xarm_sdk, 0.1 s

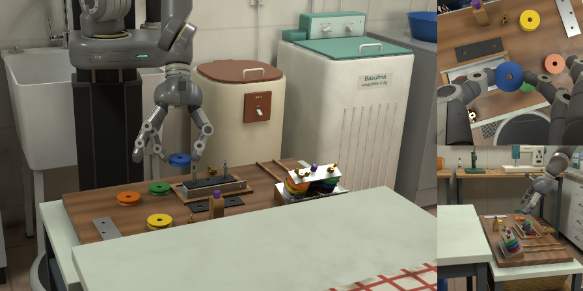R 603 127 925, 51 -7 -86, -12 -99 0, 45, tips 0 -37 176, 30 95 176, 0 31 177, -30 96 176. Camera 1827 -81 1439, -90 22 -37, 23 97 3
arm.set_servo_cartesian([602.5, 126.9, 924.9, 179.7, -30.9, -7.0])
arm.set_gripper_position(253)
arm.move_thumb(0.0, -37.1, 175.5)
arm.move_index(30.3, 95.1, 176.1)
arm.move_middle(0.0, 31.4, 177.3)
arm.move_ring(-30.3, 96.4, 175.6)

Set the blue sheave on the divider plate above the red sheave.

arm.set_servo_cartesian([595.1, 181.3, 937.7, 180.2, -30.6, -0.7])
arm.set_gripper_position(172)
arm.move_thumb(0.0, -21.6, 171.7)
arm.move_index(30.3, 94.5, 176.4)
arm.move_middle(0.0, 10.4, 171.3)
arm.move_ring(-30.3, 94.9, 175.6)
